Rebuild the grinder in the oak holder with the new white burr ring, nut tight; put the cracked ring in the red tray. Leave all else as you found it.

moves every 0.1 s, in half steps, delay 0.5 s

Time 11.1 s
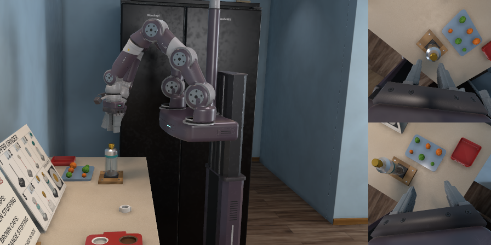C510 R411596718472591469425500566072e458482734 L425589672500600500431501572040e471481657

L503528499
L504512498
hold
L503500499
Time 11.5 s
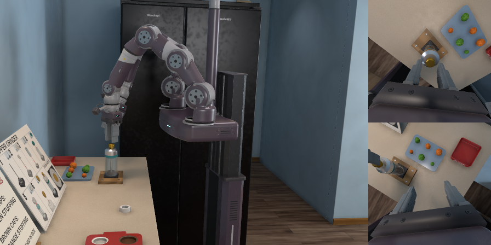C510 R411596719472591469425500566072e458482734 L423601673500600500431500572040e464488660

L503498499500500500473
L503498499
hold
hold
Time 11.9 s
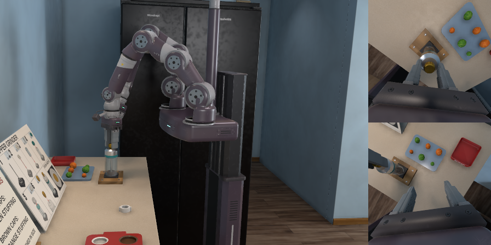C510 R411596719472591469425500566072e458482734 L423607674499600500431500572040e461492661

L503498499500492500500
L503498499500454500500
L503498499500414500500
L501498498500392500500
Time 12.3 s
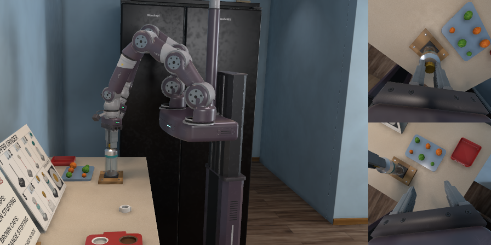C510 R411596718472591469425500566072e458482734 L423607674500600500431500572025e461492661

L503498499502388501500
L503498499499388502500
L503498499500390500500
L503498499500390500500
L503498499500388500500
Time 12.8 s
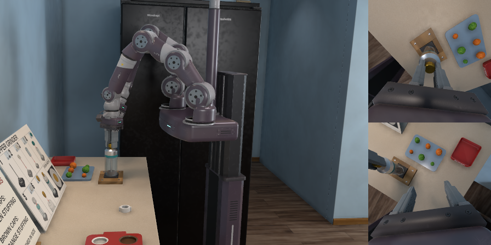C510 R411596719472591469425500566072e458482734 L423607674500600500412500547025e461492661

L504498498499388502500
L504498498499388502500e496498500
L503498499499388502500
L503498499500388500500
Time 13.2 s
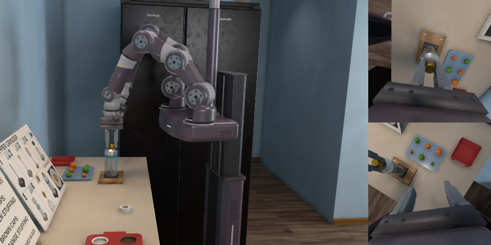C510 R411596718472591469425500566072e458482734 L423607674500600500405500468025e461492661

L503498499500388500500
L504498498500390500500
L503498499499388502500
L503498499499388502500
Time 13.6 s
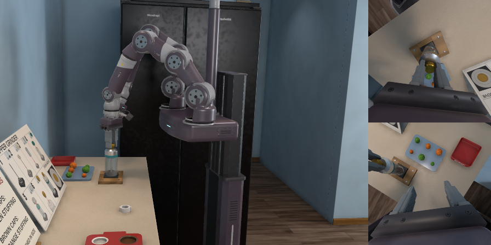C510 R411596718472591469425500567072e458482734 L423607674500600500460499409025e461492661

L503498499500388500500
L503498499500390500500
L504498500500388500500
L503498499500388500500
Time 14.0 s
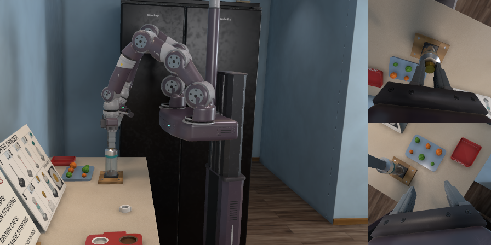C510 R411596718472591469425500566072e458482734 L423607673500600500548500412025e460492661

L503498499500388500500
L503498499500388500500
L503498499500390500500
L502498501500396500510
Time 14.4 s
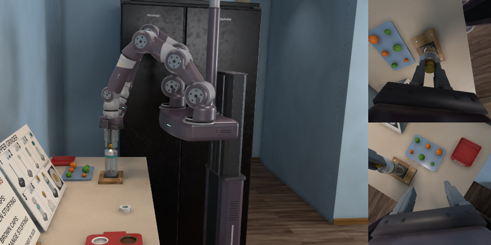C510 R411596718472591469425500566072e458482734 L423607673500600500594500466025e460492661

L502498501500434500500
L502498501500476500500
L503498499500496500500
L504498498
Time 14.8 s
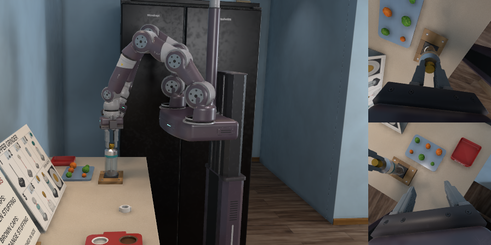C510 R411596718472591469425500566072e458482734 L423606673500600500584500555025e461492661

hold
hold
hold
L503498499500546500500
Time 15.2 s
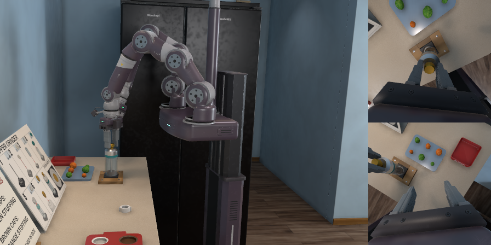C510 R411596718472591469425500566072e458482734 L423606674500600500556500583035e461492661

L503498499500590500500
L503500499500608500500
L503500499500610500500
L504498498500612500500
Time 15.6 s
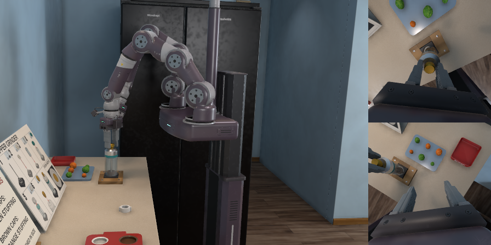C510 R411596718472591469425500566072e458482734 L423606674500600500556500583035e461492661

L504498498500610500500
L504498498500610500500
L503498499500612500500
L503498499500612500500
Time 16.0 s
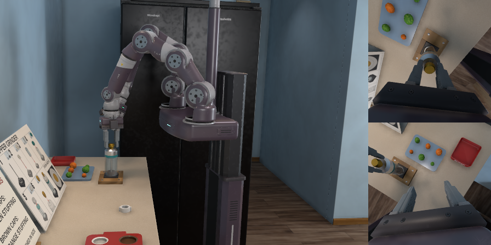C510 R411596719472591469425500566072e458482734 L423607674500600500594500535035e461492661

L503498499501610498500
L503498499501610498500
L503500499500610500500
L503500499500610500500
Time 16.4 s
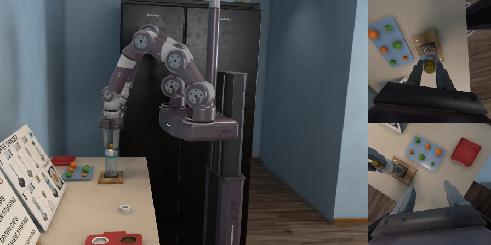C510 R411596718472591469425500566072e458482734 L423606674500600499589500455035e461492661

L503498499500612500500
L501498498500610500500
L501498498500610500500
L504498498500612500500
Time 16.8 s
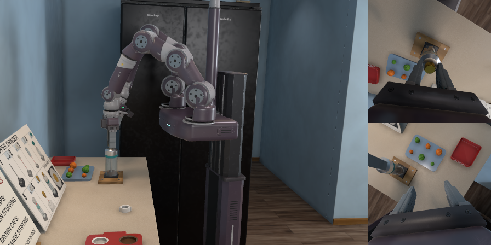C510 R411596719472591469425500566072e458482734 L423606674500600500528500404035e461492661

L504498498500612500500
L503498499500612500500
L503498499500610500500
L503498499500610500500
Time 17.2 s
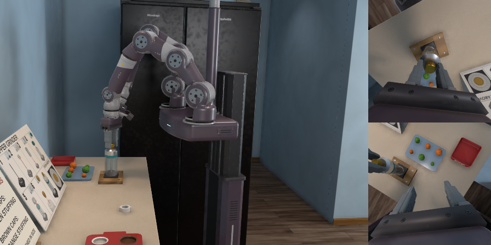C510 R411596719472591469425500566072e458482734 L423607674500600500450500414035e461492661

L503498499502612501500
L503498499502612501500
L503498499500610500500
L503498499499610502500
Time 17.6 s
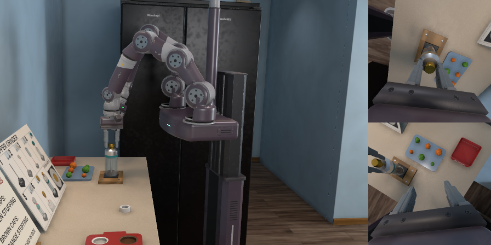C510 R411596718472591469425500566072e458482734 L423607674500600500402500478035e461492661

L503498499500610500500
L503498499500610500500
L501498498500604500500
L504498498500566500500
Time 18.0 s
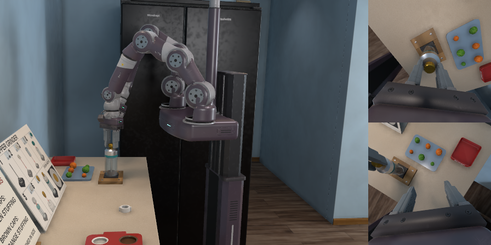C510 R411596718472591469425500566072e458482734 L423607674500600501417499556035e461492661

hold
hold
L503498499502500501500
hold
